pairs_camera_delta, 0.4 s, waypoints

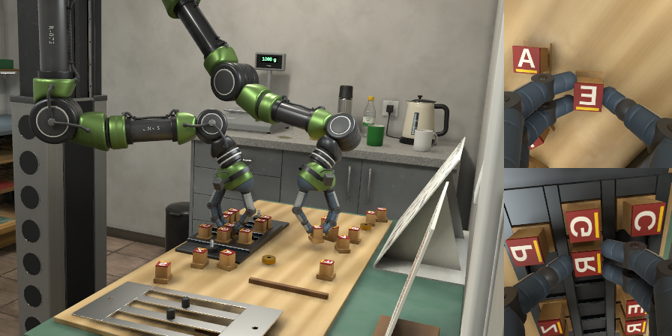R -52 133 1290, -10 97 24, -92 -18 35, 23, tips 0 -21 145, 12 19 147, -12 19 147. L 154 140 1284, 2 100 0, -98 2 -17, 19, tips 0 19 145, 12 -18 146, -12 -17 147. Base. Camera 442, 5 -98 -19

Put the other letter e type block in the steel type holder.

R: position x=-8 y=-26 z=-27 rotation rx=-0.5 ry=+6.4 rz=+1.3 grip=+25 thumb thumb_x=+0 thumb_y=-12 thumb_z=+0 index index_x=+0 index_y=+12 index_z=+0 middle middle_x=+0 middle_y=+13 middle_z=+0 | L: position x=-36 y=-48 z=+20 rotation rx=+0.7 ry=-13.5 rz=-2.7 grip=-15 thumb thumb_x=+0 thumb_y=-12 thumb_z=-4 index index_x=+0 index_y=+9 index_z=-3 middle middle_x=+0 middle_y=+10 middle_z=-3 | base forward=+0 left=+0 turn_left=+0.0
